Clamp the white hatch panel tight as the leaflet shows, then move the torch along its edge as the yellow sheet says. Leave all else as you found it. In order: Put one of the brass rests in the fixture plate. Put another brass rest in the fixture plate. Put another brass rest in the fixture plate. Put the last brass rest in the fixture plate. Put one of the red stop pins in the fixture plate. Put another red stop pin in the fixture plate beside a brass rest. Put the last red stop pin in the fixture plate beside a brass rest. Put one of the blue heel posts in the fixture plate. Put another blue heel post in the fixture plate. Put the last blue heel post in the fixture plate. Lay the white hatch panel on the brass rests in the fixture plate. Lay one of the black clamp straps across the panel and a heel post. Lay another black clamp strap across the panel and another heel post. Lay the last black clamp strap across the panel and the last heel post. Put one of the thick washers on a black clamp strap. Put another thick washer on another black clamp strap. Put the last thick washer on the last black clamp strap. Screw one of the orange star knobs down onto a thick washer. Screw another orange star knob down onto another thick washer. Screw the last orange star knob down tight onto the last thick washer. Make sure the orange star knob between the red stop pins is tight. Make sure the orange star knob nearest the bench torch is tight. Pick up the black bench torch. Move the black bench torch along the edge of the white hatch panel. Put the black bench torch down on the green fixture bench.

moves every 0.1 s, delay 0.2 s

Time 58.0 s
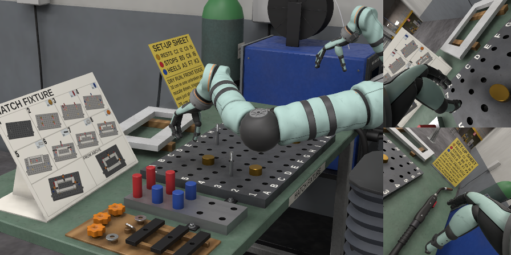C518 R623606750500600500418500557081t513490603i518589604m503590605e691616729 L498629632501600501585500448036t512485604i517437605m503437605e539596547

L474501462499486501500
L474503462500491501500
L477506465500495500500
L481511471
L488518481
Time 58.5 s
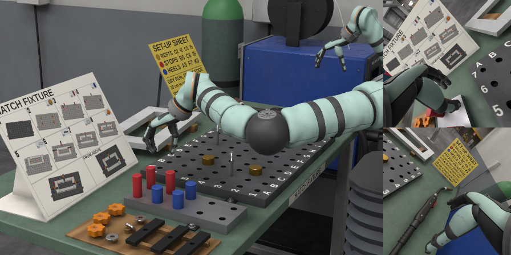C518 R623606750500600500418500557081t513490603i518589604m503590605e691616729 L483630610500600500595500470036t512485604i517437605m503437605e542594536

L495527491
L500527498
L501520500
L501511500
L501503500
